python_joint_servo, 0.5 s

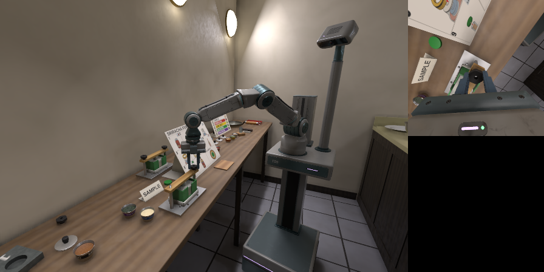R joints 16 55 -27 61 24 69 96, 639 -316 130, 0 1 -100, -67 74 1, 30. Torso joints 565. Base. Camera 1286 222 516, -78 -57 -27, -59 81 -1
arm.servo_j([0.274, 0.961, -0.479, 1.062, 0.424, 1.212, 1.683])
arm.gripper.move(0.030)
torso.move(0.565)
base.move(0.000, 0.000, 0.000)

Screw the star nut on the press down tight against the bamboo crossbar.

arm.servo_j([0.201, 0.996, -0.641, 1.067, 0.560, 1.239, 2.460])
arm.gripper.move(0.043)
